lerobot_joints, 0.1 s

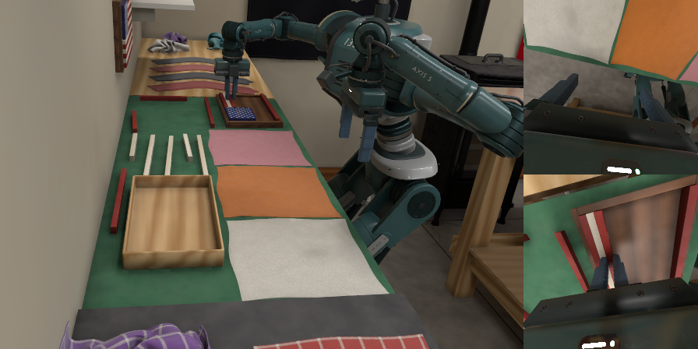R joints 79 72 -78 121 -92 93 -43, 377 -307 41, 0 -1 -100, -100 -3 0, 11. L joints 101 108 -69 132 110 -115 28, 219 420 172, 0 0 -100, 0 -100 0, 110. Torso joints 317. Base. Camera 582 1309 535, -18 -88 -43, -98 17 8
{"right_j1.pos": 78.9, "right_j2.pos": 71.7, "right_j3.pos": -78.1, "right_j4.pos": 120.6, "right_j5.pos": -92.4, "right_j6.pos": 93.4, "right_j7.pos": -43.3, "right_grip.pos": 10, "left_j1.pos": 101.1, "left_j2.pos": 107.8, "left_j3.pos": -68.7, "left_j4.pos": 131.8, "left_j5.pos": 110.0, "left_j6.pos": -115.3, "left_j7.pos": 27.9, "left_grip.pos": 100, "t1.pos": 317.2, "forward.pos": 0.0, "left.pos": 0.0, "turn_left.pos": 0.0}

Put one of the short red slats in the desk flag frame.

{"right_j1.pos": 78.8, "right_j2.pos": 72.1, "right_j3.pos": -78.0, "right_j4.pos": 121.0, "right_j5.pos": -92.6, "right_j6.pos": 93.0, "right_j7.pos": -43.3, "right_grip.pos": 23, "left_j1.pos": 101.1, "left_j2.pos": 107.8, "left_j3.pos": -68.6, "left_j4.pos": 131.8, "left_j5.pos": 110.1, "left_j6.pos": -115.3, "left_j7.pos": 27.9, "left_grip.pos": 100, "t1.pos": 317.2, "forward.pos": 0.0, "left.pos": 0.0, "turn_left.pos": 0.0}
